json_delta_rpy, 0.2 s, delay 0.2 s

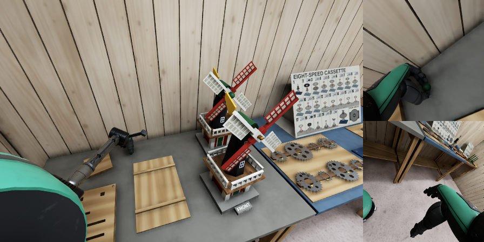R 115 -449 791, 1 1 -100, 100 0 1, 96, tips 15 -12 123, 21 106 124, 4 106 125, -13 107 122, -28 104 102. L 495 585 838, 0 0 -100, -71 -71 0, 19, tips 15 -30 124, 24 -64 125, 6 -64 125, -10 -40 64, -21 -39 58. Base. Head 29 34. Camera 84 42 1467, 72 40 -57, 48 -88 -1

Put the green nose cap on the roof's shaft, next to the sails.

{"left": {"position": {"x": -0.2, "y": 0.4, "z": 16.5}, "grip": 0.03, "index": {"index_x": 0.7, "index_y": 1.1, "index_z": -0.2}, "middle": {"middle_x": -0.8, "middle_y": 1.0, "middle_z": -0.5}, "ring": {"ring_x": 0.0, "ring_y": 0.0, "ring_z": -1.0}, "little": {"little_x": -0.6, "little_y": 0.1, "little_z": -1.2}}}
